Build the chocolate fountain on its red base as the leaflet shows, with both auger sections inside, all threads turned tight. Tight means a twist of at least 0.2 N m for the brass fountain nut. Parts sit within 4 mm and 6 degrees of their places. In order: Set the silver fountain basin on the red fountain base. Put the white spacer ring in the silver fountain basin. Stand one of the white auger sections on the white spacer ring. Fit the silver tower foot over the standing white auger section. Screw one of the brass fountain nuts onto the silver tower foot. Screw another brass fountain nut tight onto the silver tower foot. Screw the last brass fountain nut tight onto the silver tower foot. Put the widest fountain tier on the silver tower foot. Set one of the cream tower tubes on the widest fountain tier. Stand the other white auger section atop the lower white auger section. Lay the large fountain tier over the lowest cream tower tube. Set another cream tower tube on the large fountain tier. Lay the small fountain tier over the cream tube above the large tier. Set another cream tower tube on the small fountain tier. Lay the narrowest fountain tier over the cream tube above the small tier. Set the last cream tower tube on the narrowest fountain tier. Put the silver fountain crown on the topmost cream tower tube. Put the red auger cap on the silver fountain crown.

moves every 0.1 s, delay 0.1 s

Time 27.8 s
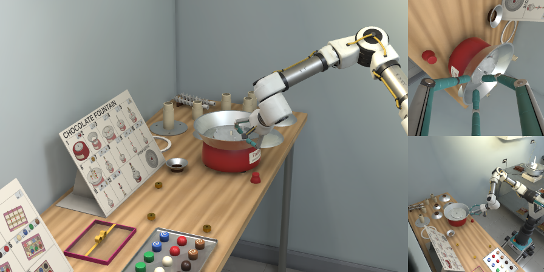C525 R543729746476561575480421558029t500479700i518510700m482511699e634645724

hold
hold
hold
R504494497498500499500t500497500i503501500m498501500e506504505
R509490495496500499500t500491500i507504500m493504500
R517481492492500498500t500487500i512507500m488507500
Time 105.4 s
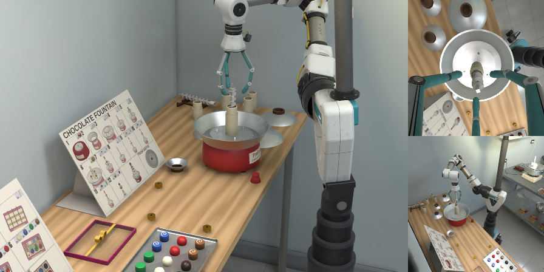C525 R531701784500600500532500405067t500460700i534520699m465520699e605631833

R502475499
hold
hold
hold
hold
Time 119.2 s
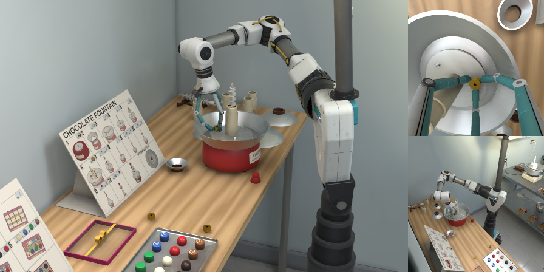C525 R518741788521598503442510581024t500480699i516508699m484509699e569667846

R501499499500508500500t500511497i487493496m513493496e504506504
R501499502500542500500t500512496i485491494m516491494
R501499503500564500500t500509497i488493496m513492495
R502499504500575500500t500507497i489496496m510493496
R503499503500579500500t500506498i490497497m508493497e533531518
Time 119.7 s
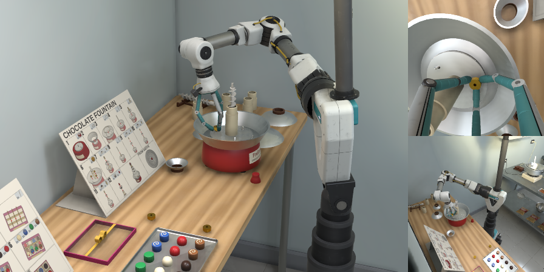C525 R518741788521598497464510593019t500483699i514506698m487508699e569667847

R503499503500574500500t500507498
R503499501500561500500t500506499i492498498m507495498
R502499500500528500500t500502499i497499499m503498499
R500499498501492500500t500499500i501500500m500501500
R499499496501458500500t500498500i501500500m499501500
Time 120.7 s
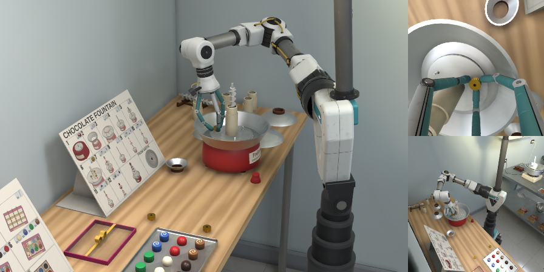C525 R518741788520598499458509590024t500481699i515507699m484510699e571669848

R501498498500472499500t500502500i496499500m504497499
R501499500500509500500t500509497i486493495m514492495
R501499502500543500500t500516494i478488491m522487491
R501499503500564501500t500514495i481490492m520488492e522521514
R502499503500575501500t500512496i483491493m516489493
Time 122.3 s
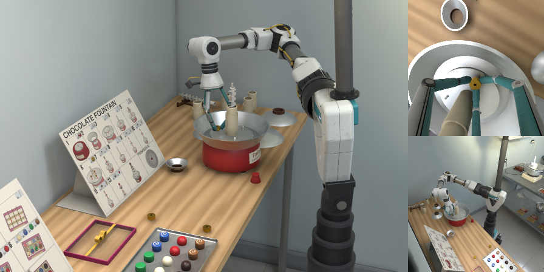C525 R518741788513598484541510591019t500483698i513508698m486508699e580676852

R499499498500478501500t500499500i501500500m499500500
R499499497501458500500i501500500m499501500e482487493
R498499496501440500500t500499500i501500500
R499499494500427500500
R500498494500422499500
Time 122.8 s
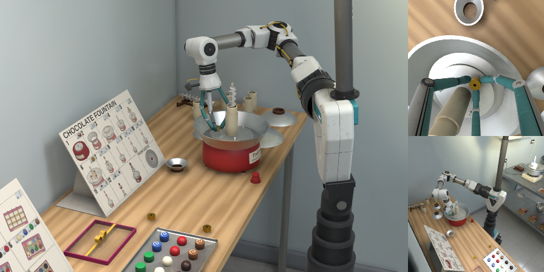C525 R518741788518598491497509600023t500481698i514509699m484510699e573670849

R501498495500427499500
R501498496500439499500t500499501m499500500e483491491
R502499497500473500500t500500501i497498499m503497499
R501499500500509500500t500508498i487492496m513492496
R501499502500542500500t500517494i478487491m522487491
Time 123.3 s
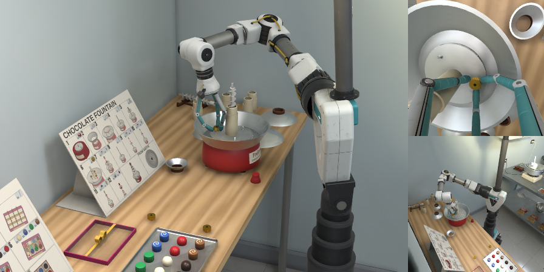C525 R518741787520598506429510570024t500480699i514509699m484509699e567665845

R501499503500563500500t500514495i480489492m520489492
R502499503500575501500t500511496i482492493m516490493
R503498503500579501500t500509497i484494494m515490494e533531518
R504498502500574500500i483494494
R503498501500561500500t500507498i487495496m512492496
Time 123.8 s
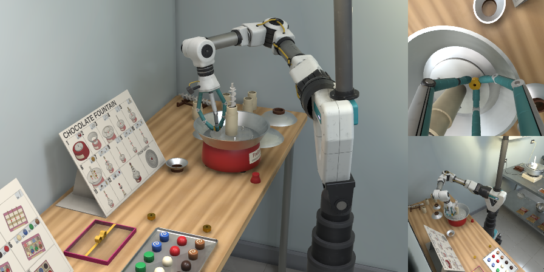C525 R518741788518598492495509599019t500483698i513506698m487508699e574671849

R502499499500528500500t500503500i496498499m504497499
R500499498500492500500t500499500i501500500m500501500
R499499496500458500500t500499500i501500500m499501500
R498499495500436500500
R499499495500425500500e472477486
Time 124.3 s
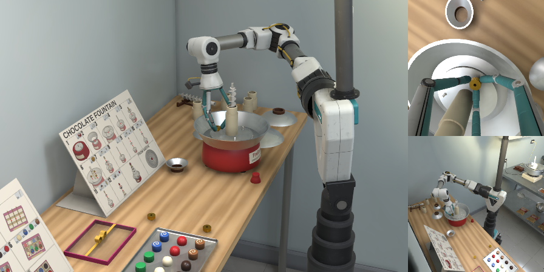C525 R518741788514598486525510596023t500482698i514507699m484509699e578674851

R500498495500421500500e472481485
R501498495500426499500e477486488
R502499495500439499500t500500501i501501500m501499500e483491491
R502499497500472499500t500502500i495498499m505496499
R501499500500509500500t500510497i485492495m515491495
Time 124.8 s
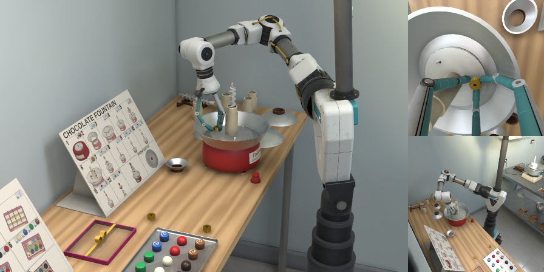C525 R518741788520598504436510576024t500481699i515508699m484510699e568666846

R500499502500542500500t500515495i479488492m521488492
R501499503500564501500t500509497i486493495m515492494
R502498503500575501500t500507498i488495496m512493496e528526516
R503498503500579500500t500506498i490496497m510494496
R503498502500574500500
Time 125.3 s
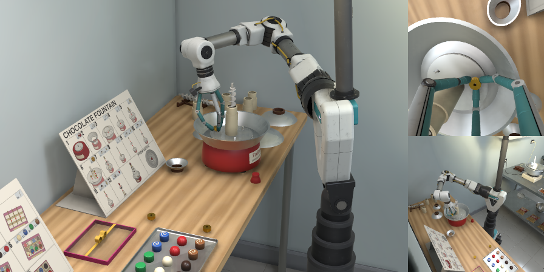C525 R518741788519598495474510596020t500483698i513507699m486508699e572669848

R502499501500561500500t500505498i492496497m508495497
R501498499500528500500t500502499i497499499m503498499
R500499498500492500500t500499500i501500500m500501500
R498499496501458500500t500499500i501501500m499501500
R498499495501436500500t500499500i501500500e473479488
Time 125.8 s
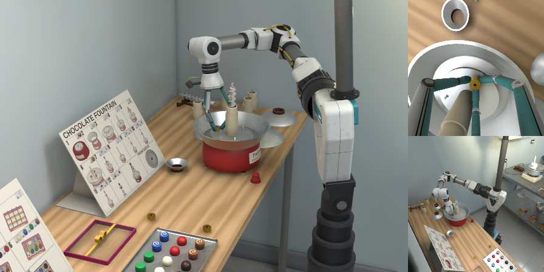C525 R518741788512598484537510592022t500482698i514508699m484509699e580676852

R499499495500425500500t500499500
R500499494500421499500t500501500
R501498495500426499500
R501498496500439499500t500500501i500501500m501499500
R502498498500472500500i496499499m504498499
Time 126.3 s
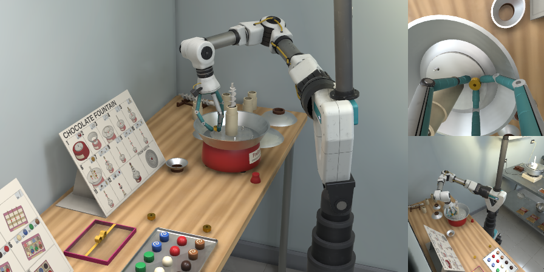C525 R518741788520598503442509581024t500481698i515508699m484509699e568665845

R501499500500508500500t500508497i487493495m514492495e504507504
R501499502500542501500t500515495i479488492m521488492
R502499503500564500500t500510497i485492495m514492495
R502498503500576500500t500508498i486493495
R503498503500578500500i487494496m512492496
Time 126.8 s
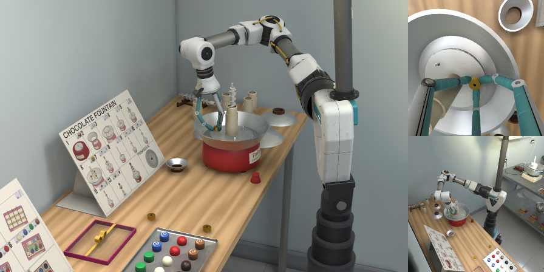C525 R518741788519598498464509593019t500483698i513507698m487508699e572669848

R503499501500567500500t500507498m511492496
R503499500500551500500t500508497i486494495m512491495
R502499499500532500500
hold
hold
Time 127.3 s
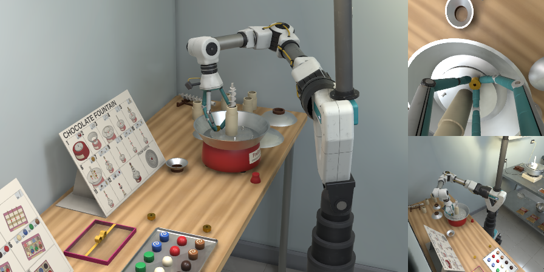C525 R518741788513598485535509593019t500483698i513507699m487508699e579675852

Rt500509498i484492494m514490494
hold
Rm515489494
R500498498500498500500t500507498i488494496m511492496e501506502
R500498498500490500500t500502499i496498499m504497499
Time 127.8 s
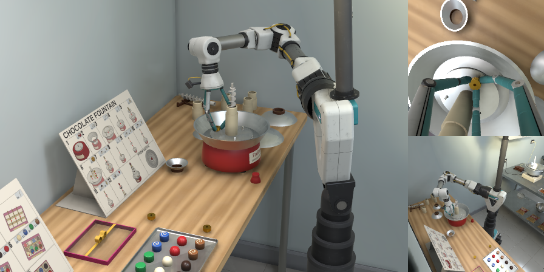C525 R518741788512598485541509591019t500483698i513508699m487508699e580676852

R500499497500479500500t500499500i501500500m499500500
R499499496500459500500t500499500i501501500m499501500
R499499496500440500500t500499500
R499499495500427500500e473479487
R500499495500422500500e474483487
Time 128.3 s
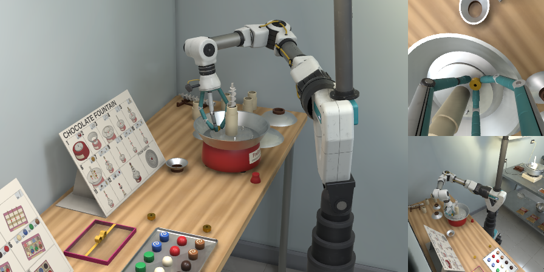C525 R518741788517598491498509600024t500481698i514509699m484509700e576672850

R501498495500427500500
R501499496500439500500t500500501i501500501m501499500
R501498498500472500500t500501500i497497499m504497498
R501499500500508500500t500509497i487492495m514491495
R501499502500542500500t500512496i483490493m517490493
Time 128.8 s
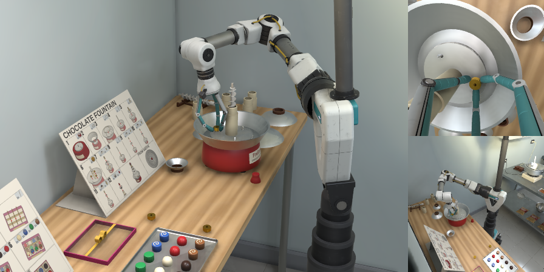C525 R518741788519598506429509570022t500481699i514508699m485509699e568666845

R501498502500564500500t500510497i486493495m515491495e520520513
R501498503500576500500m514492495
R502498503500579500500t500509497i488494495m513492495
R503498502500574500500t500508498i489494496
R503498501500561500500t500507498i491495497m511494496
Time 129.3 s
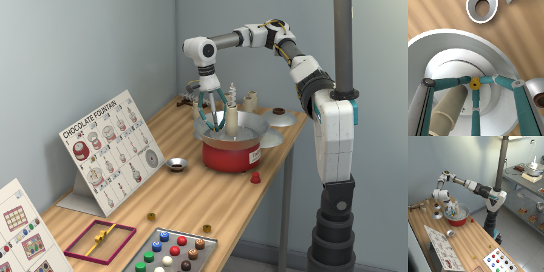C525 R518742788516598488515509598020t500482698i513507698m486508699e577674851

R501498499500528500500t500502499i497498499m504498499
R499498498500492500500t500499500i500501500m499500500
R498498496500458500500t500499500i501501500m499500500e482484492
R498499495500436500500e473481488
R499499495500424500500
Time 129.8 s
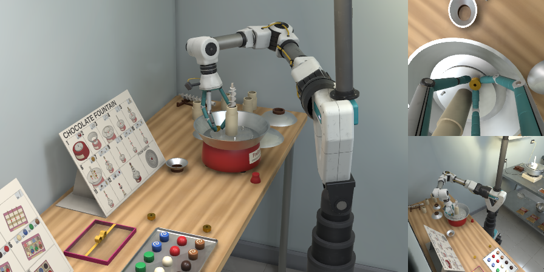C525 R518741788515598488518509598024t500481698i514509699m483509699e578674851

R500499495500421500500t500501500
R501499495500426500500
R502498496500439500500t500498501i501501501m500501500
R502499498500472500500t500505499i492495498m510495497
R501499500500509500500t500513496i482489493m519489493
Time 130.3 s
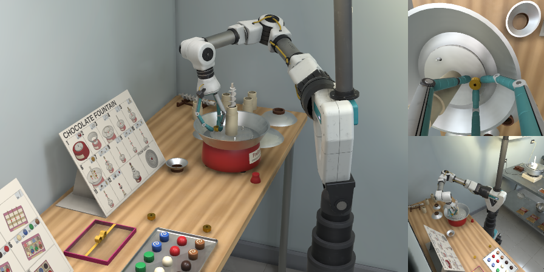C525 R518741788519598505431509572024t500480699i515509699m484509699e568666846

R501499501500542500500t500519493i475485489m525486489e512514509
R502499502500564500500t500513496i482490493m518490493
R502498503500575500500t500510497i485491494m514490494
R503498502500579500500i486492494m513489494
R503498502500574500500t500509498i486492495m512490495
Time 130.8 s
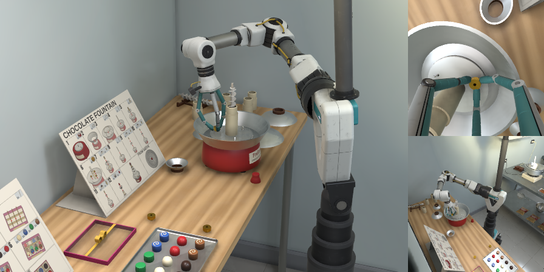C525 R518741788517598492495509599019t500483698i513507698m488508698e575671850

R503499500500561500500t500507498i489494496m510492496
R501499499500528500500t500502499i496498499m504497499
R499499497500492500500t500500499i501500500m500501500e496500499
R498499496500458500500t500499500i501500500m499501500
R498499495500436500500t500499500i501500500
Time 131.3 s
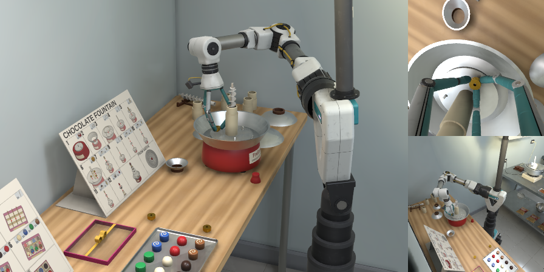C525 R518741788514598487526509596022t500482698i514509699m485510699e578674851

R499499495500424500500e473479487
R500498495500421500500e475481487
R501498495500426500500e479485488
R501499496500439499500t500499501m500499500e485491492
R502499498500472500500t500500501i497498499m503497499
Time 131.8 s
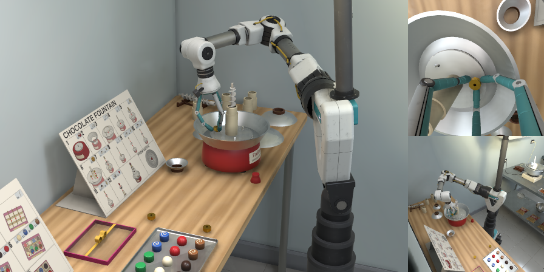C525 R518741788519598502442509581023t500481698i515509699m485510699e570667847

R501499500500509500500t500508498i487492496m513492496
R501498501500542500500t500513496i483490493m518490493
R501498502500564500500t500509497i487493495m514492495
R502498503500575500500i486494495m513491495e526524515
R503498503500578500500t500507498i486497496m511490495
